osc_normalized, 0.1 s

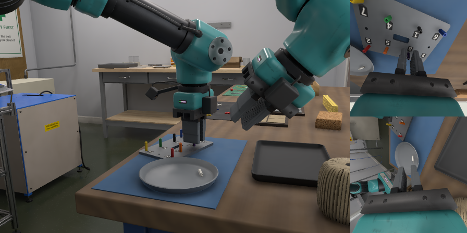R 702 -133 113, -13 67 -73, 57 -55 -61, 14. L 790 25 29, 0 1 -100, 99 11 0, 13. Camera 249 -349 224, 77 60 -22, 62 -79 -2

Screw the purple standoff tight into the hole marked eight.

[0.000, 0.000, 0.000, 0.000, 0.000, 0.000, 0.71, 0.000, 0.000, 0.000, 0.000, 0.006, 0.314, 0.72]
